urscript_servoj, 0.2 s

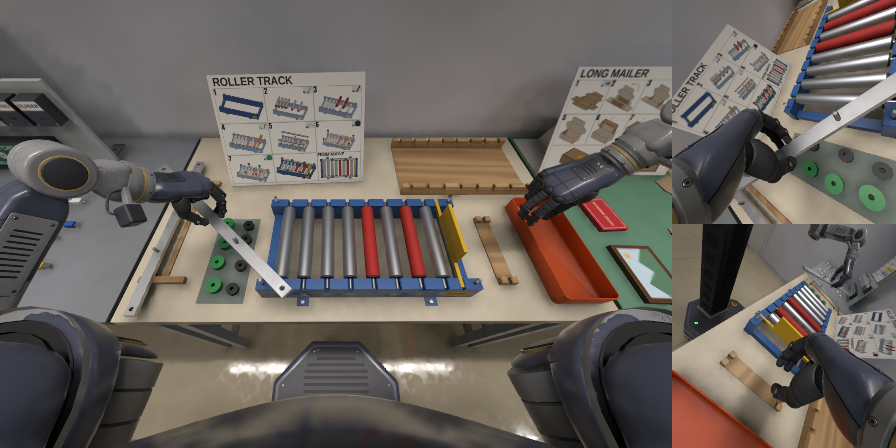R joints 76 90 -84 66 124 -107 -104, 396 -433 152, 0 0 -100, -18 98 0, 26, tips 15 26 125, 24 67 125, 6 68 125, -10 41 66, -21 40 59. L joints 85 71 -72 114 90 -78 -18, 405 276 139, 0 0 -100, -74 68 0, 18, tips 15 -31 124, 23 -64 125, 6 -64 125, -10 -42 56, -22 -42 51. Torso joints 510. Base. Head 0 56. Camera 104 0 559, 56 0 -83, 0 -100 0
servoj([1.3320, 1.5730, -1.4610, 1.1489, 2.1565, -1.8679, -1.8065]) # right
rq_move(186) # right
set_thumb([0.015, 0.026, 0.125]) # right
set_index([0.024, 0.067, 0.125]) # right
set_middle([0.006, 0.068, 0.125]) # right
set_ring([-0.010, 0.041, 0.066]) # right
set_little([-0.021, 0.040, 0.059]) # right
servoj([1.4787, 1.2324, -1.2640, 1.9880, 1.5648, -1.3622, -0.3086]) # left
rq_move(206) # left
set_thumb([0.015, -0.031, 0.124]) # left
set_index([0.023, -0.064, 0.125]) # left
set_middle([0.006, -0.064, 0.125]) # left
set_ring([-0.010, -0.042, 0.056]) # left
set_little([-0.022, -0.042, 0.051]) # left
set_torso([0.510])
set_base([0.000, 0.000, 0.0000])
set_head([0.0007, 0.9784])

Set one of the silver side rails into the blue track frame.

set_little([-0.022, 0.040, 0.059]) # right
servoj([1.3990, 1.2467, -1.2944, 2.0828, 1.4009, -1.3126, 0.0215]) # left
rq_move(245) # left
set_thumb([0.017, -0.054, 0.115]) # left
set_index([0.021, -0.052, 0.121]) # left
set_middle([0.005, -0.053, 0.121]) # left
set_ring([-0.011, -0.042, 0.056]) # left
set_little([-0.021, -0.041, 0.052]) # left
set_base([0.000, 0.000, -0.0001])
set_head([0.0021, 0.9781])
